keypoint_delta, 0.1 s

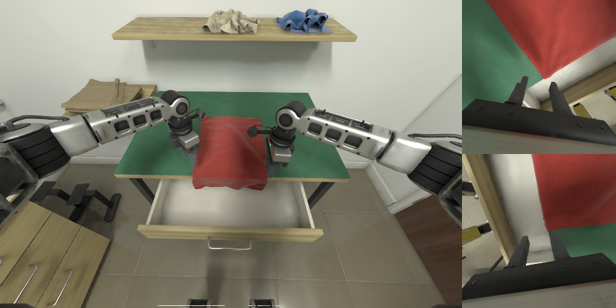R 127 473 334, -11 99 -9, 1 9 100, 40. L -147 475 385, 1 100 -7, 66 -6 -75, 43. Base. Head 0 50. Camera 1349, 0 77 64, 100 0 0

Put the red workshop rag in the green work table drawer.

R499500515503501499504499508 L499500503496501501512499513 B500500500
